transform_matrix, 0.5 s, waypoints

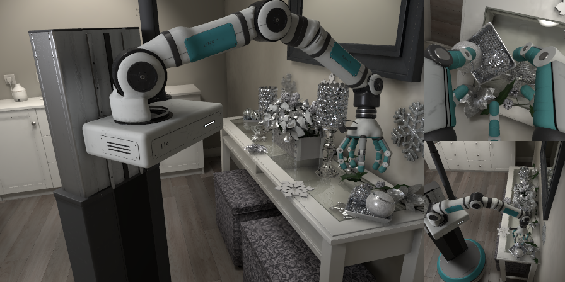R 512 477 128, 8 -27 -96, -4 96 -28, 93, tips 0 -55 147, 52 -17 147, 32 44 147, -32 44 146, -52 -17 147. Camera 626 -556 558, -52 79 -33, 84 53 -5
matrix: -0.996 -0.040 0.085 0.512 -0.062 0.960 -0.274 0.477 -0.070 -0.278 -0.958 0.128; gripper: 0.093; thumb: 0.000 -0.055 0.147; index: 0.052 -0.017 0.147; middle: 0.032 0.044 0.147; ring: -0.032 0.044 0.146; little: -0.052 -0.017 0.147

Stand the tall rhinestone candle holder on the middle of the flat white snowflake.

matrix: -0.996 -0.053 0.076 0.487 -0.060 0.994 -0.093 0.504 -0.071 -0.097 -0.993 0.317; gripper: 0.130; thumb: 0.000 -0.073 0.147; index: 0.070 -0.022 0.147; middle: 0.043 0.059 0.147; ring: -0.043 0.059 0.147; little: -0.070 -0.022 0.147
